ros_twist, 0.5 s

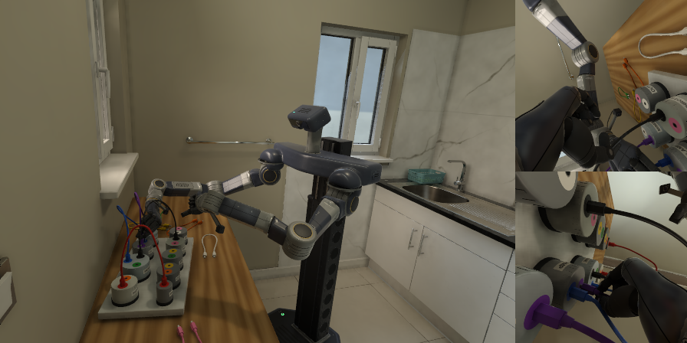R 697 -248 951, 81 23 -54, -27 96 1, 0, tips 13 47 123, 18 57 125, 6 44 66, -10 43 58, -21 40 53. L 534 -179 1041, 48 -74 -47, 83 55 0, 15, tips 17 -25 107, 17 -68 108, 7 -44 74, -10 -40 66, -21 -39 59. Base. Camera 983 809 1504, -61 -75 -26, -79 61 6

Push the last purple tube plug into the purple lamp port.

right_twist: {linear: {x: -0.018, y: 0.002, z: 0.008}, angular: {x: 0.00, y: 0.00, z: 0.00}}
right_gripper: {position: 0.023}
right_thumb: {thumb_x: 0.001, thumb_y: -0.036, thumb_z: 0.000}
right_index: {index_x: -0.004, index_y: 0.017, index_z: 0.001}
right_middle: {middle_x: 0.000, middle_y: 0.000, middle_z: 0.007}
right_ring: {ring_x: 0.000, ring_y: -0.001, ring_z: 0.009}
right_little: {little_x: -0.001, little_y: -0.003, little_z: 0.006}
left_twist: {linear: {x: 0.000, y: 0.001, z: 0.000}, angular: {x: 0.00, y: 0.00, z: 0.00}}
left_gripper: {position: 0.016}
left_thumb: {thumb_x: 0.000, thumb_y: 0.000, thumb_z: 0.000}
left_index: {index_x: 0.000, index_y: 0.000, index_z: 0.000}
left_middle: {middle_x: 0.000, middle_y: 0.000, middle_z: 0.000}
left_ring: {ring_x: 0.000, ring_y: 0.000, ring_z: 0.000}
left_little: {little_x: 0.000, little_y: 0.000, little_z: 0.000}
cmd_vel: {linear: {x: 0.000, y: 0.000}, angular: {z: 0.002}}
